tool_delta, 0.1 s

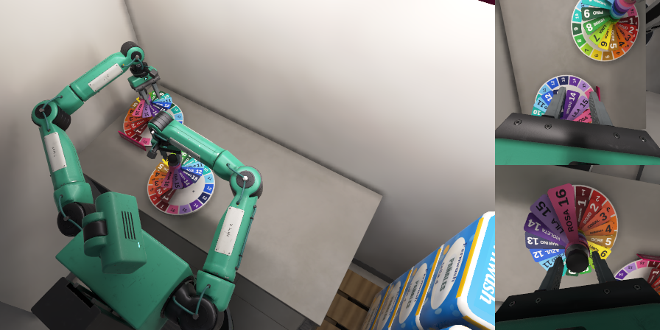R -302 1151 767, 0 100 0, -97 0 24, 50. L -400 1080 1016, 17 97 -19, -75 0 -66, 41. Base. Camera 1371, 0 84 54, 100 1 0

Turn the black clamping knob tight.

R500501500500500464500 L500500500 B500500500
